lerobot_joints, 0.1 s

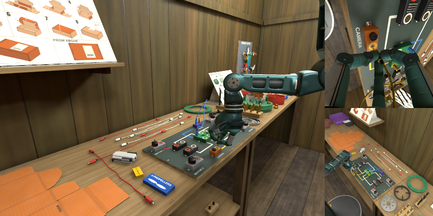R joints -23 -13 104 9 -95 52, 332 67 73, 46 -21 -86, 75 -44 50, 5, tips 0 -9 149, 9 5 150, -11 6 150. Torso joints 825. Base. Camera 18 689 396, 69 -68 -27, -71 -71 -3
{"j1.pos": -23.2, "j2.pos": -13.4, "j3.pos": 104.2, "j4.pos": 9.2, "j5.pos": -95.0, "j6.pos": 52.4, "grip.pos": 4, "thumb_x.pos": 0.0, "thumb_y.pos": -9.3, "thumb_z.pos": 148.9, "index_x.pos": 9.4, "index_y.pos": 5.4, "index_z.pos": 150.4, "middle_x.pos": -10.9, "middle_y.pos": 6.3, "middle_z.pos": 150.4, "t1.pos": 824.5, "forward.pos": 0.0, "left.pos": 0.0, "turn_left.pos": 0.0}

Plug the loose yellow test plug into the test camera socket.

{"j1.pos": -22.7, "j2.pos": -12.8, "j3.pos": 102.8, "j4.pos": 9.5, "j5.pos": -94.9, "j6.pos": 51.8, "grip.pos": 21, "thumb_x.pos": 0.0, "thumb_y.pos": 15.5, "thumb_z.pos": 131.0, "index_x.pos": -25.6, "index_y.pos": -14.6, "index_z.pos": 117.4, "middle_x.pos": 24.2, "middle_y.pos": -13.7, "middle_z.pos": 117.4, "t1.pos": 824.5, "forward.pos": 0.0, "left.pos": 0.0, "turn_left.pos": 0.0}
